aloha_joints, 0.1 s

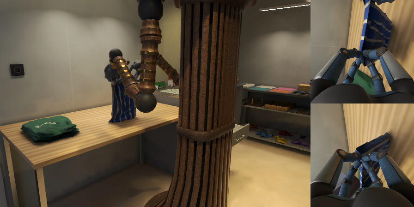R joints -32 -1 3 135 -19 -96 -115, 585 -70 1124, 67 -1 -74, -52 71 -47, 11, tips 0 -16 174, 12 1 172, -1 15 173, -14 -3 173. L joints -46 -11 39 138 22 -82 62, 584 117 1124, 65 -39 -66, -64 -75 -19, 2, tips 0 13 176, 9 0 172, -2 -8 172, -10 5 174. Torso joints 549. Base. Camera -720 1041 1319, 68 -70 -22, -72 -69 0
[-0.800, -0.194, 0.679, 2.412, 0.391, -1.427, 1.076, 0.01, 0.000, 0.013, 0.176, 0.009, 0.000, 0.172, -0.002, -0.008, 0.172, -0.010, 0.005, 0.174, -0.554, -0.020, 0.052, 2.359, -0.335, -1.667, -1.999, 0.06, 0.000, -0.016, 0.174, 0.012, 0.001, 0.172, -0.001, 0.015, 0.173, -0.014, -0.003, 0.173, 0.549, 0.000, 0.000, 0.000]

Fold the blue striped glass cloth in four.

[-0.799, -0.201, 0.676, 2.421, 0.390, -1.424, 1.082, 0.00, 0.000, -0.010, 0.158, -0.020, -0.001, 0.148, 0.000, 0.022, 0.148, 0.022, 0.000, 0.147, -0.556, -0.024, 0.050, 2.366, -0.338, -1.669, -1.998, 0.00, 0.000, 0.005, 0.159, -0.018, 0.000, 0.149, 0.000, -0.016, 0.151, 0.016, 0.000, 0.150, 0.549, -0.008, 0.000, 0.000]
